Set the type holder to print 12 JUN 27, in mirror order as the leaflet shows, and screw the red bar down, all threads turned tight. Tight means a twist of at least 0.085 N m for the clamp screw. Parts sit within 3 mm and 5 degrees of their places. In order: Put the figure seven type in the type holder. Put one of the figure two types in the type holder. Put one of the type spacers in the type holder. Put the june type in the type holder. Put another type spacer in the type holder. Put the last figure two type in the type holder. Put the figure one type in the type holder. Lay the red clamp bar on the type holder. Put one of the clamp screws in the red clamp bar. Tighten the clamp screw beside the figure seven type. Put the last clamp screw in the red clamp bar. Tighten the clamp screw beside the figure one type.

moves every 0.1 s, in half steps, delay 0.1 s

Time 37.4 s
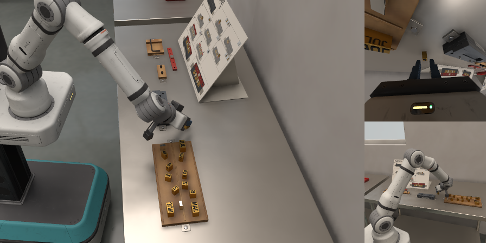C544 R513731487548572551427500569023e423629493

R500492500
hold
R500500500
hold
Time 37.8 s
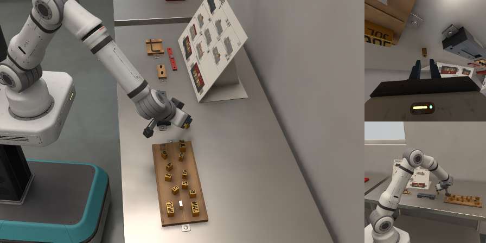C544 R513729487548572551427500569023e422628493

hold
R498496498488490497503
R498492498478480495500
R498490498474474496500
R498492498472472496500
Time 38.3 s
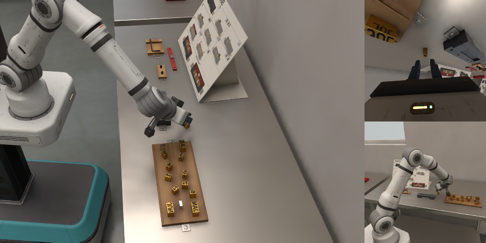C544 R513728487546575548423507563026e421627494

R498492496472472496500
R498490498474472496500
R498490498474472498500
R498490498474470500500
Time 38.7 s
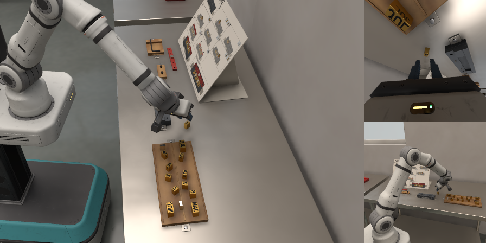C544 R512726486538583540411521540026e420626498

R498490500474470500500
R498492498476470500500
R498490498478468501500
R500492500478468501500
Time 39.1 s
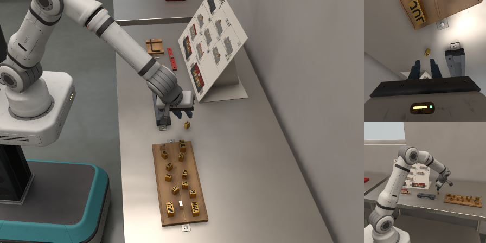C544 R512725486531589533405527518026e420625500

R500492502478468501500
R500492504478468503500
R500494504478466503500
R502496504480466505500
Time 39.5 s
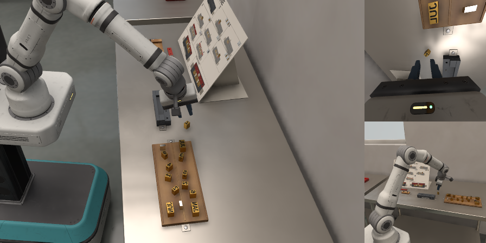C544 R512723487523594524404526490026e421625502

R500496506482466505500
R502496506482466505500
R502500506482466507500
R502502506482466507500
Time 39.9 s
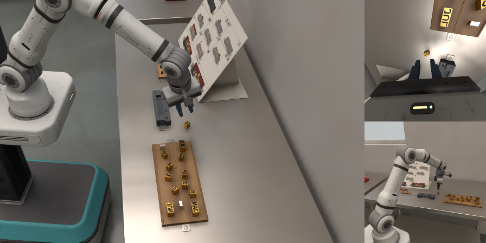C544 R512722488514598515409519463026e423626505

R500506504485466509500
R500506504485466509500
R500510500485466511500
R498510500487468511500
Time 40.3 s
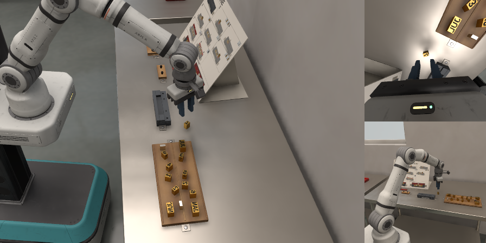C544 R512723489504600504423506436026e428628508

R498510498492480507500
R498508500
R500506500
R500504500
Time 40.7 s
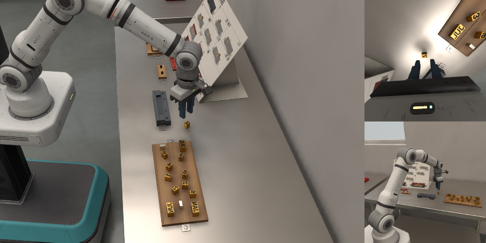C544 R512725488500600500431500427026e429629508

hold
hold
hold
R500506500500498500500
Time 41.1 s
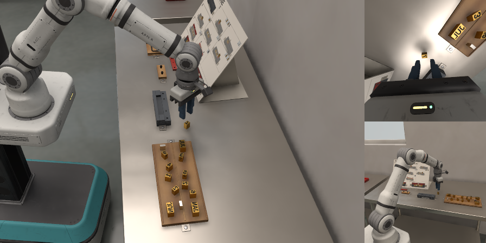C544 R512726488500600500431500427026e429629508

R500516502
R502528502500498500500
R502534502500498500500
R500534500500498500500
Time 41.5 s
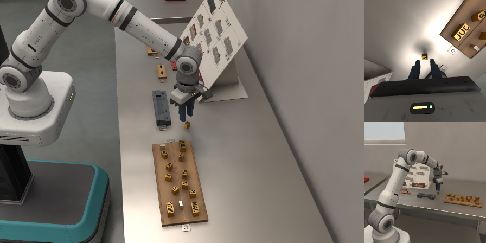C544 R512731489500600500432500426026e431631508

R500528500
R500520500
R500514500
R500508500
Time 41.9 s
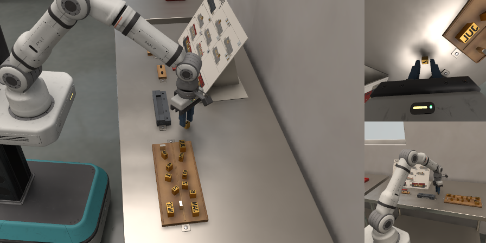C544 R513736489500600500433500426026e433632508

R500504500
R500502500
R500500500500500500474
hold
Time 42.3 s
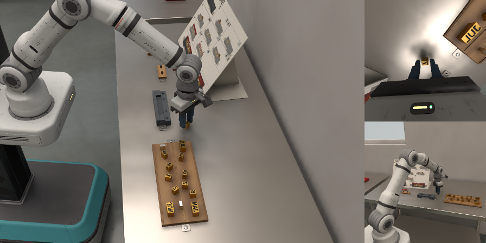C544 R513737489500600500433500426026e433633508

hold
hold
hold
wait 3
R498490500
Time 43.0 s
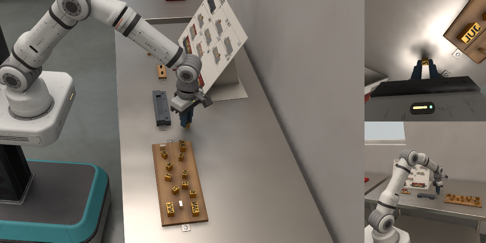C544 R513737489500600500433500426017e433633508

R498478500
R500464500
R500458500500506500500
R500470500500546500500
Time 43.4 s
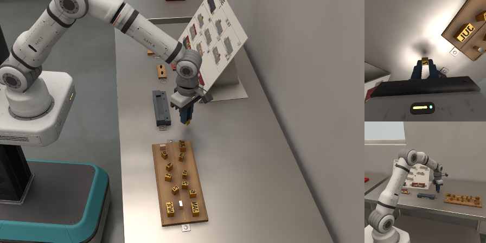C544 R513731489500600500432500426017e432631508

R500486500500588500500
R500496500500608500500
R500498500500612500500
R500496500500612500500
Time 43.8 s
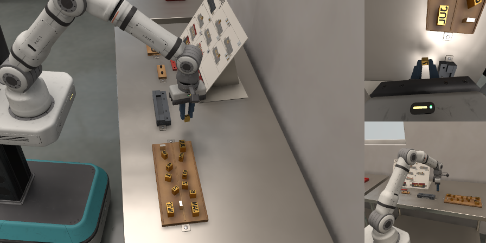C544 R513728489500600500402500481017e430630508

R500496500500612500500
R500498500500612500500
R498498500500612500500
R500496500500612500500
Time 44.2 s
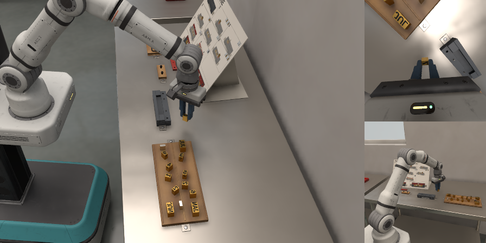C544 R513728489500600500420500559017e430630508

R500496500500614500500
R500496500500614500500
R498496500500612500500
R500496500500612500500
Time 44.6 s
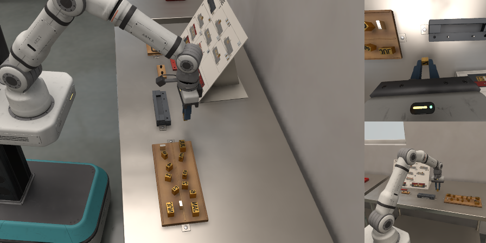C544 R513727489500600500500500600017e430630508

R500498500500612500500
R500498500500612500500
R498496500500606500500
R496488504500570500500
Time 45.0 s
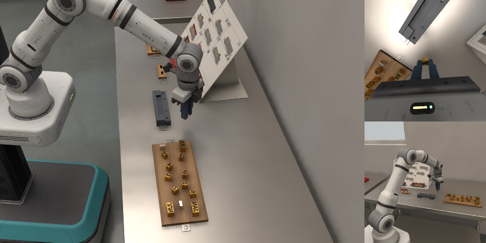C544 R513727489500600500566500575017e430630508

R493480509500532500500
R481478523500518500500
R467478540500520500500
R454484557500526500500
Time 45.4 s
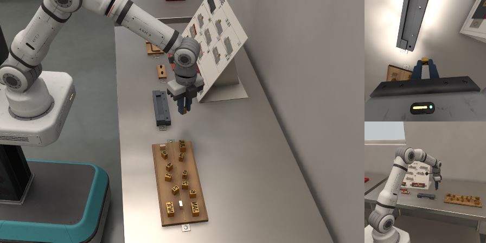C544 R509723493500600500586500552017e425626511

R444488568500532500500
R439492574500534500500
R439494574500532500500
R444498568502530500500
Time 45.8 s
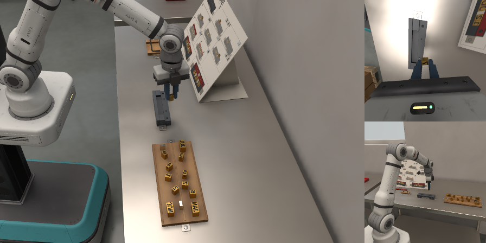C544 R498721507500600499595500533017e417620516

R454504557502526500500
R467510540502518502500
R479514523500512502500
R493514511
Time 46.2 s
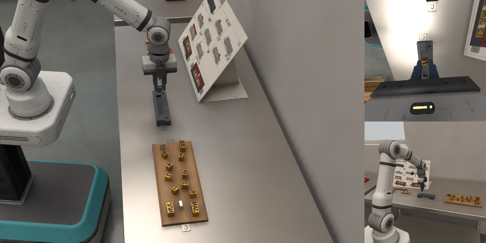C544 R489723518500600500599500515017e409616521

R498510504500502500500
R500506500
hold
hold
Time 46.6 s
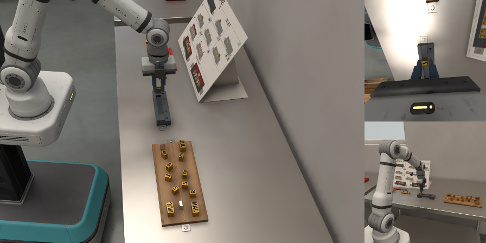C544 R488724518500600500599500514017e409616521

R500500500
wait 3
R500506502
R500514502
R498518502
R498518502
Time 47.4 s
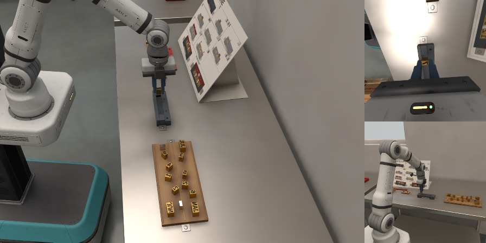C544 R488726518500600500599500515017e410617521

R500516500
R500514500
R498510500
R498508500
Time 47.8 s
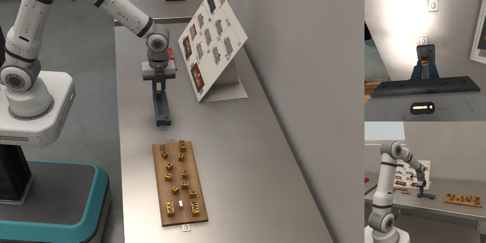C544 R488730519500600500599500515017e412618521

R500506500
R500506500
R500504500
R498504500
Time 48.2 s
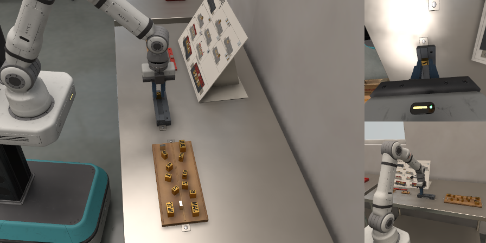C544 R488731519500600500599500515017e413618521

hold
hold
R500500500500500500510
R500500500500500500506
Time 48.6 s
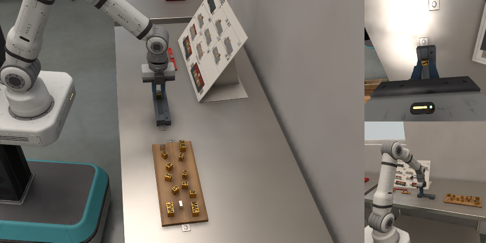C544 R488732519500600500599500514017e413618521

hold
hold
R500498500
R500488500
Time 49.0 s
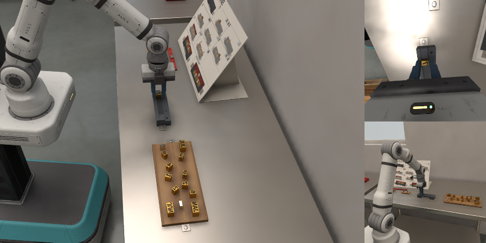C544 R488732519500600500599500515023e413618521

R500476498
R501466486500498500500
R504462468500494500500
R508470439500490500500
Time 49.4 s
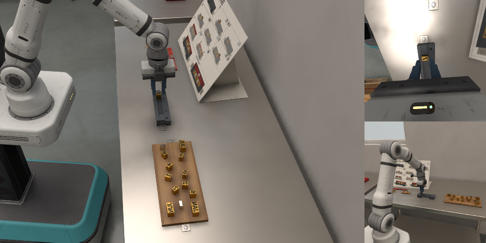C544 R488725515500600500599500516023e410617520

R512484415500486500500
R518494403500486500500
R517496399500486500500
R515496397500486500500
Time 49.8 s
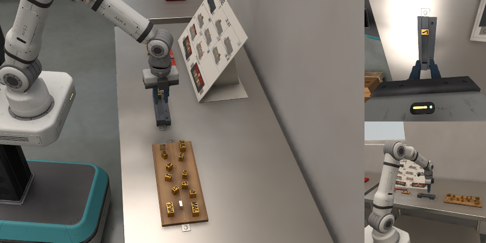C544 R491723499500600500597500525023e411618515

R515498397498486500500
R515500397498486500500
R515500397498486500500
R515498397500486500500
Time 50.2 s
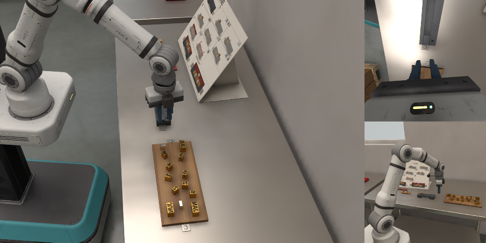C544 R495723474500600500593500536023e417622504

R517498397500484500500
R517498397498484500500
R515498397498486500500
R515498399498486500500
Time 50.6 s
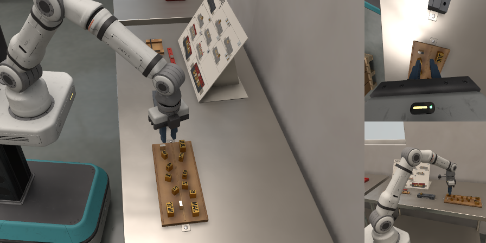C544 R498722454500600500589500546023e422627496

R515498397500486500500
R517498397500486500500
R515498399500486500500
R514502409498488498500
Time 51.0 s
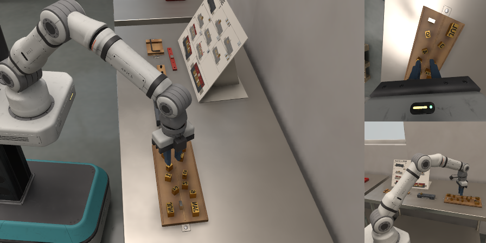C544 R502722429499600501583500556023e429639481

R513506421498488498500
R508512443498492500500
R506516466500494500500
R503514484
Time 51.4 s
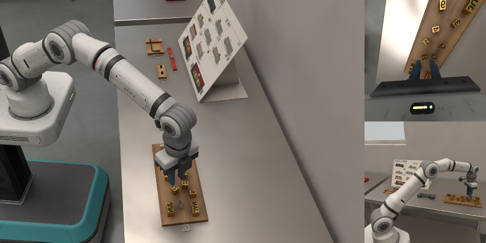C544 R504724417500600500579500561023e433648473

R500510494
R500506500
R500502502
hold
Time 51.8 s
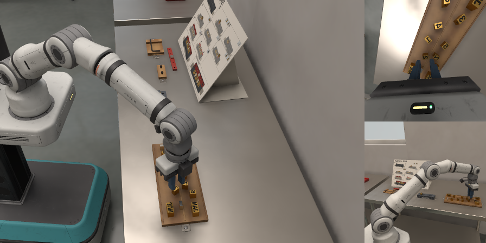C544 R505726416500600500579500562023e433649473

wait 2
R500510500500498500500
R500520500500494500500
R500528500500494500500
R500530500500496500500
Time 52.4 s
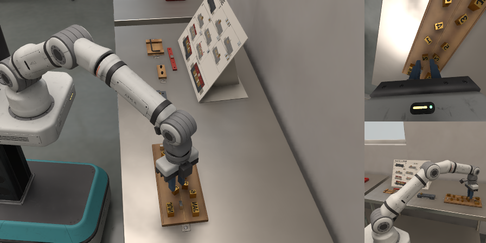C544 R505728416500600500578500563023e433650472

R498524502500498500500
R500516500
R500508500
R500506500
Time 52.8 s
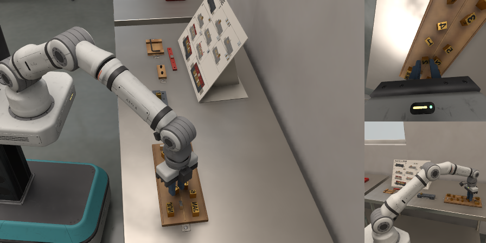C544 R505733416500600500576500565023e434651472

hold
hold
R500500500500500500477
hold
hold
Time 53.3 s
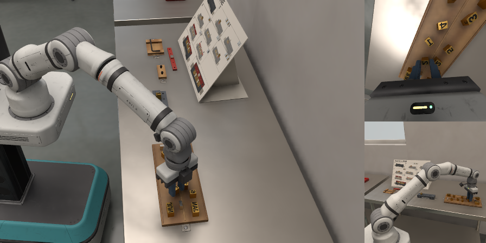C544 R505734416500600500576500565023e434651472

hold
hold
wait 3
R498490500
R498480500
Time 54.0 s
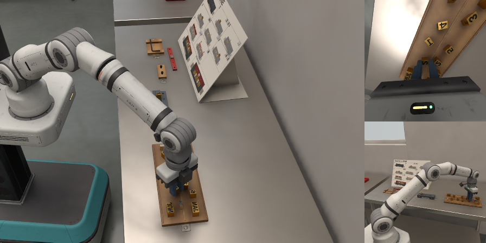C544 R505734416500600500576500565017e434651472

R500468500
R500462504
R496460524500504500500
R491460549500510500500
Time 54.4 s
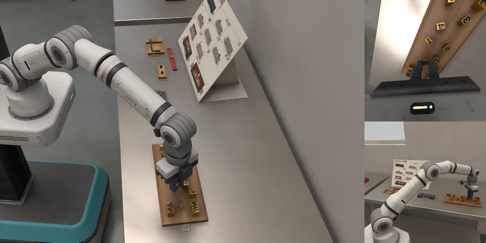C544 R505728416500600500576500565017e433649473

R487470577500514500500
R484486597500516500500
R483496607500516500500
R483496607500516500500
